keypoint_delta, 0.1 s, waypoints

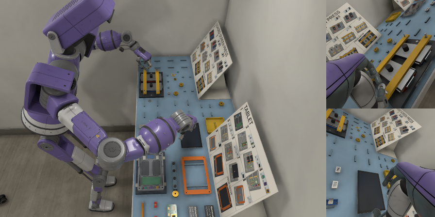R 104 989 763, 0 100 0, 49 0 87, 36, tips 15 11 112, 15 82 114, 6 43 74, -10 40 66. L -110 1056 1315, 5 100 -2, -93 6 37, 5, tips 18 -32 107, 19 -59 109, 6 -45 64, -10 -42 58. Base. Camera 1112, 0 74 68, 100 0 0

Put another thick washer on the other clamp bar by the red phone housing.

R500500500503500505499500497t500500500i499500499m500500500r500500499 L505503503494500496486501500t500497499i500504497m500500500r500501500 B500500500
